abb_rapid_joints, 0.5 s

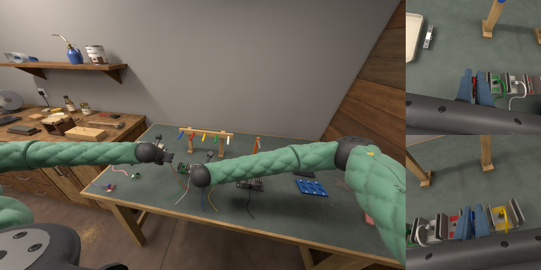R joints 86 9 -109 118 -157 91 110, 643 198 70, 81 13 -58, 16 -99 0, 8. L joints 60 86 -78 140 -149 60 72, 602 405 106, 70 2 -72, 2 -100 0, 8. Torso joints 659. Camera 145 39 618, 78 30 -55, 36 -93 0
T_ROB_R: MoveAbsJ [85.8,9.0,-109.2,117.7,-156.8,90.7,109.5], vmax, fine, tool0;
T_ROB_R: g_MoveTo 7.8;
T_ROB_L: MoveAbsJ [59.9,85.8,-78.2,140.0,-148.5,59.9,72.2], vmax, fine, tool0;
T_ROB_L: g_MoveTo 7.9;
Set_torso [658.7];

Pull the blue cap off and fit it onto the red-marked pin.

T_ROB_R: MoveAbsJ [86.6,5.8,-106.9,116.0,-154.1,92.3,108.7], vmax, fine, tool0;
T_ROB_R: g_MoveTo 0.0;
T_ROB_L: MoveAbsJ [60.0,85.8,-78.2,139.9,-148.3,59.9,72.1], vmax, fine, tool0;
T_ROB_L: g_MoveTo 0.0;
Set_torso [657.4];
